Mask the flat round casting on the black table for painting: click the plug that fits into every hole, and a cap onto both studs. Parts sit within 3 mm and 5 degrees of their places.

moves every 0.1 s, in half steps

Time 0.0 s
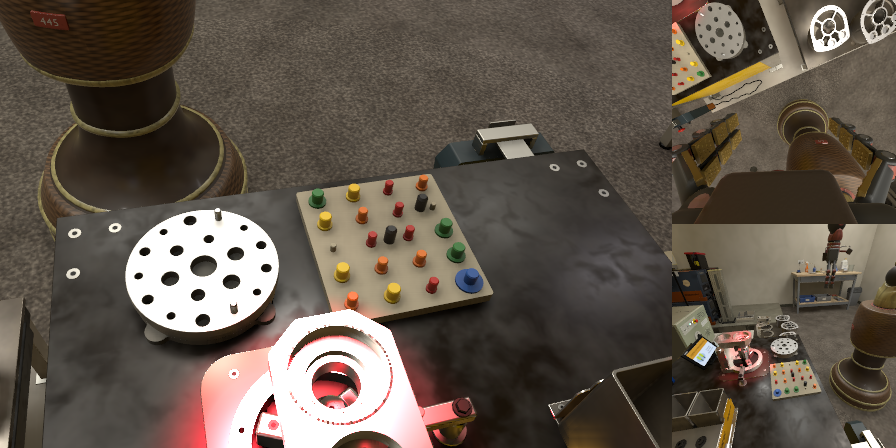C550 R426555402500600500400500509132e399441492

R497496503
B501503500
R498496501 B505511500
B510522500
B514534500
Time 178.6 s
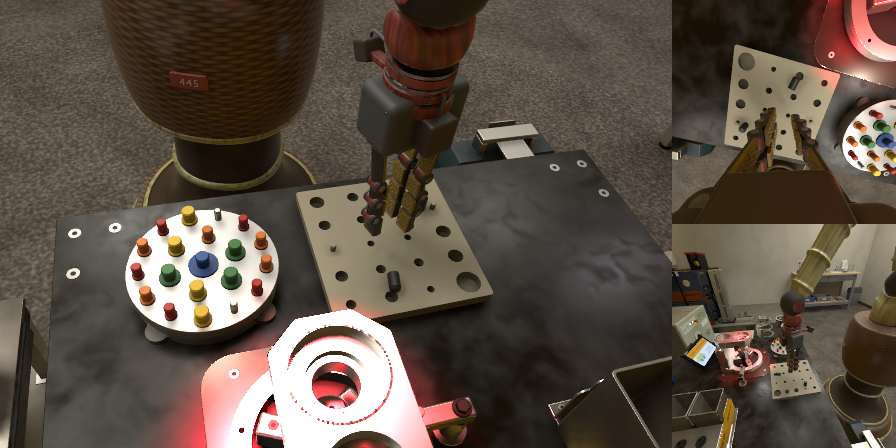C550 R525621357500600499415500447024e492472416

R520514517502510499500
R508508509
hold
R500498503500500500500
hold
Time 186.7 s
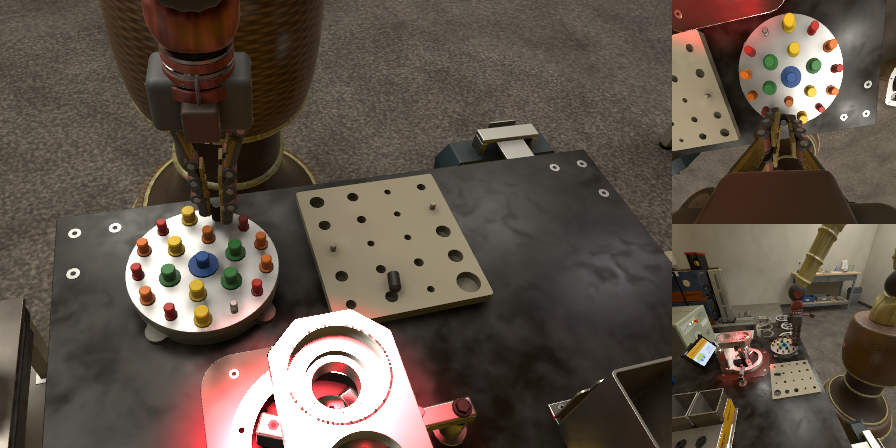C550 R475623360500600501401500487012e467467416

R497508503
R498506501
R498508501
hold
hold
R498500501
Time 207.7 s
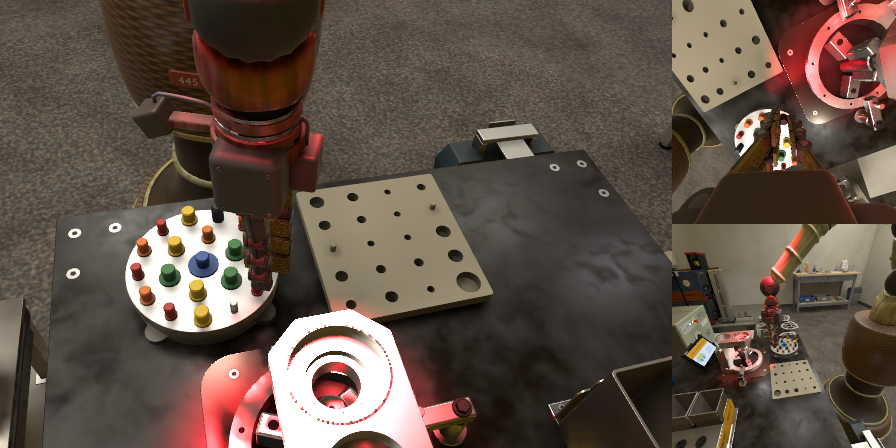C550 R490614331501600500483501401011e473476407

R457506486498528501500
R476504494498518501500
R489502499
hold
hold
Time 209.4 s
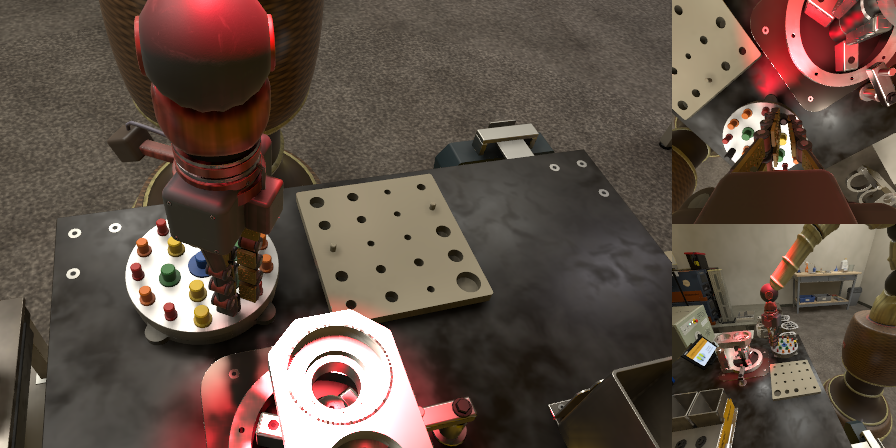C550 R484622328500600500469500405011e471481403

R498508501
R498506501
R498506501
hold
hold
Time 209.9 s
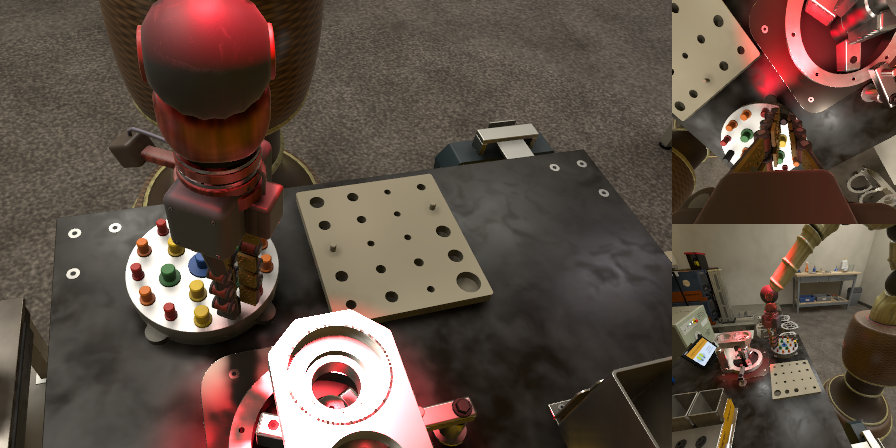C550 R484623329500600500469500405011e471482402

R498500501
R498492501
hold
R498490501
hold
hold
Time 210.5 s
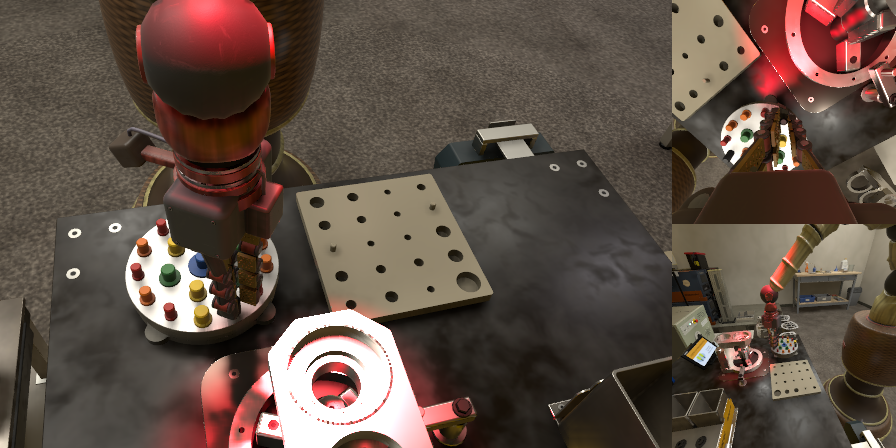C550 R484623329500600500469500405011e471481403

R498492501499500498510
R498492501499500498508
R498494501500500500500
hold
hold
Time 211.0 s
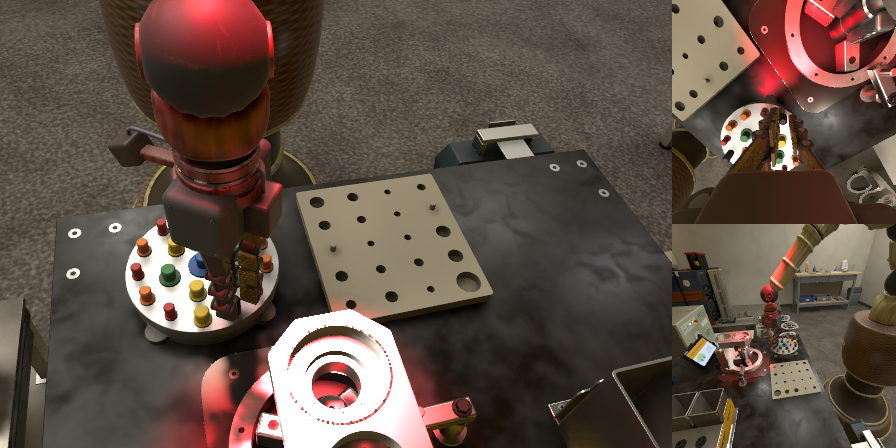C550 R484623328500600500469500405018e471481403

hold
R500498503
hold
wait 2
R497478503500500500526
R498456504
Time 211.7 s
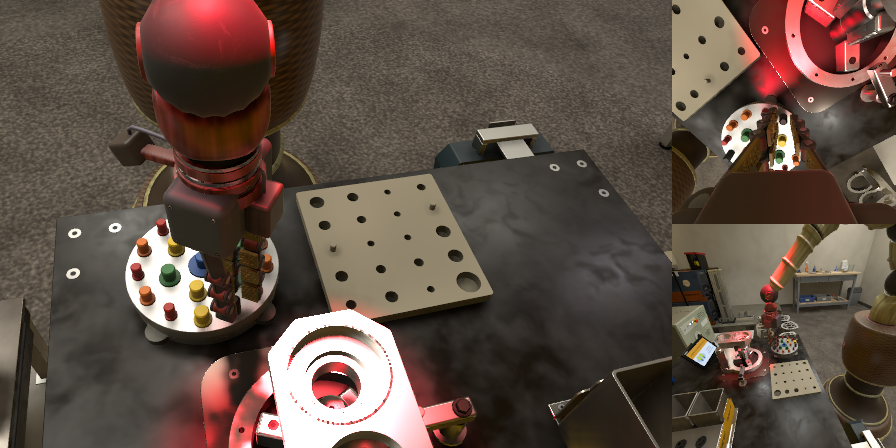C550 R484622329500600500469500405020e471480403

R499430514
R501420533
R504412551
R507412567
R505414569
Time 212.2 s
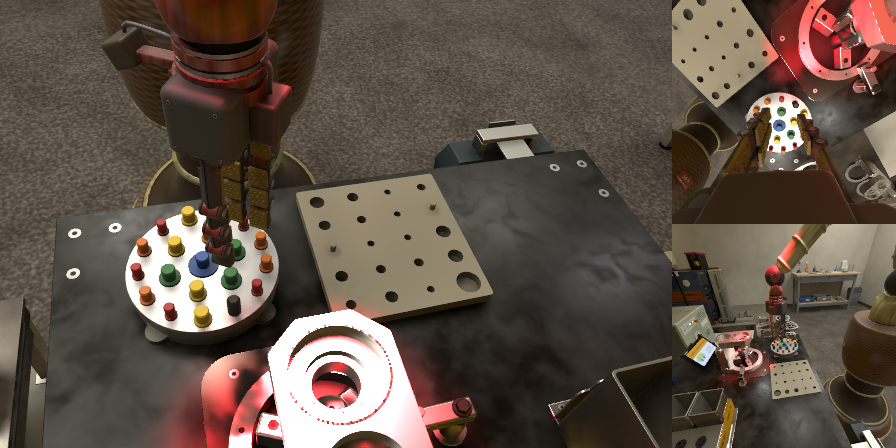C550 R485603338500600499469499405045e470467417

R504420557
R501440536
R498462520
R499482508
hold
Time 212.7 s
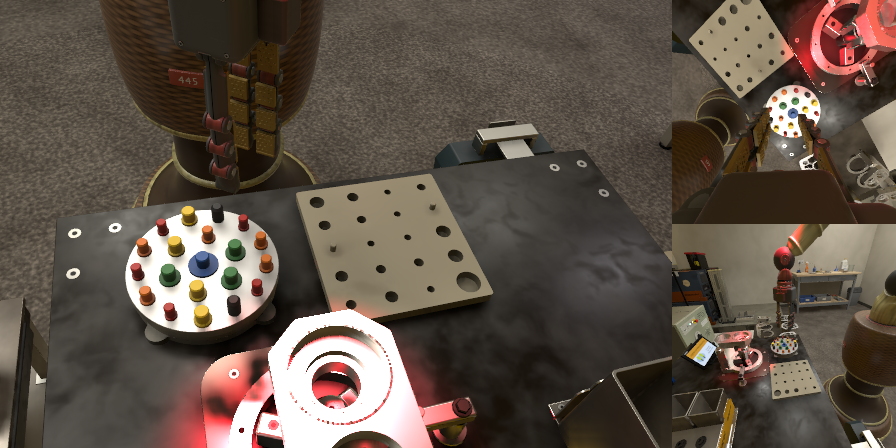C550 R486590346500600500469500405046e468458428

hold
hold
hold
Re502492487
hold
hold
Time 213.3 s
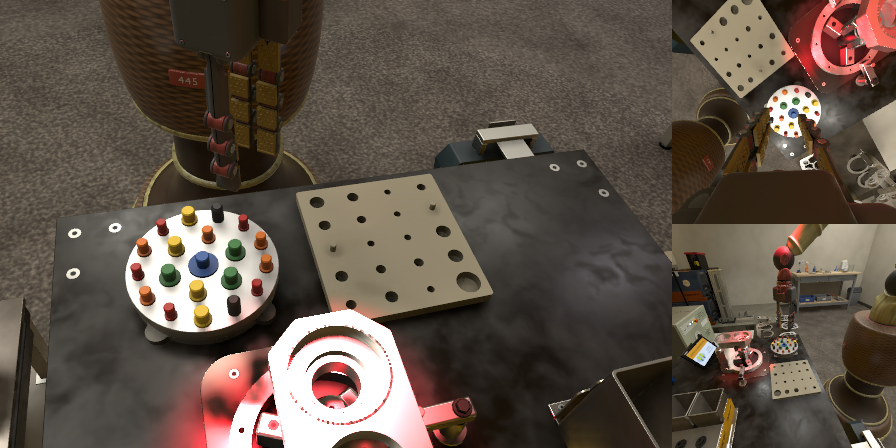C550 R486590346500600500469500405046e469458427

hold
hold
hold
hold
hold
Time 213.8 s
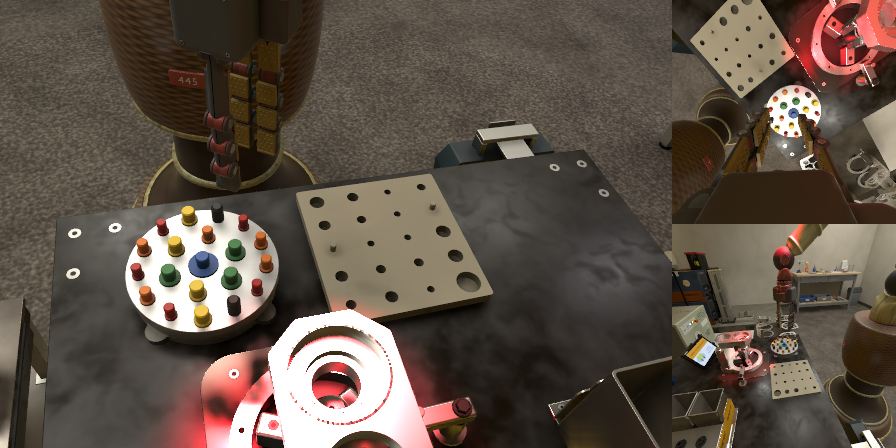C550 R486590346500600500469500405046e469458427

hold
hold
hold
hold
hold
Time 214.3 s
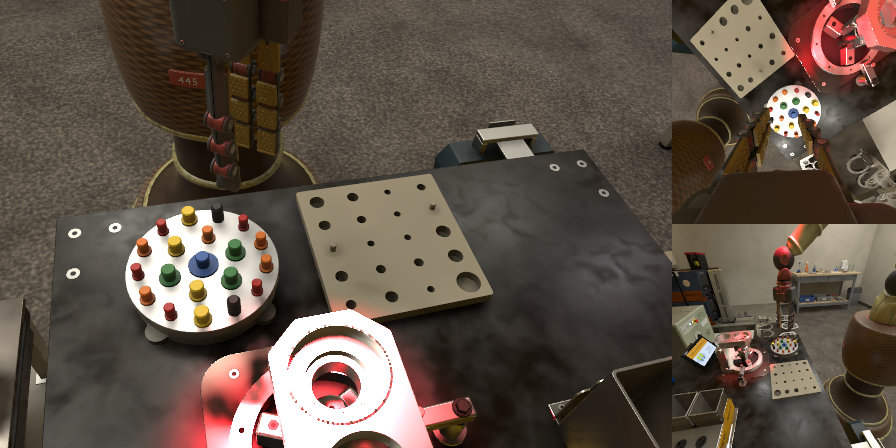C550 R486590346500600500469500405046e469458427

done
